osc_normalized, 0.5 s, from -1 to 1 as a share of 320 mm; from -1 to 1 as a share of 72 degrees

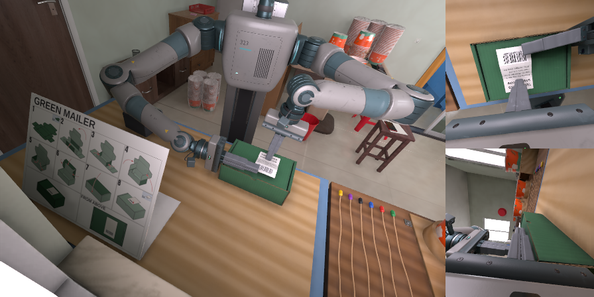R 593 59 99, 16 99 -5, -1 -5 -100, 0. L 520 110 99, -2 -7 -100, -26 -96 7, 0. Base. Camera 1070 -40 585, -74 -3 -67, -15 98 13

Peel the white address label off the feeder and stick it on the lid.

[-0.002, 0.000, 0.001, 0.000, 0.001, 0.003, 0.84, 0.000, 0.000, 0.000, 0.000, 0.000, 0.000, 1.00, 0.000, 0.000, 0.000]
